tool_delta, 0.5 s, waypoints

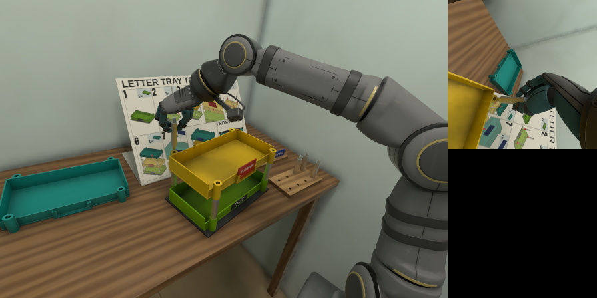R -84 232 464, -12 88 46, -97 0 -25, 8, tips 11 30 105, 18 52 105, 3 49 103. Camera 450, 6 51 86, 99 -12 0

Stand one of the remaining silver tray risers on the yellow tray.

R502500505500503500492t500508498i500496499m500497499
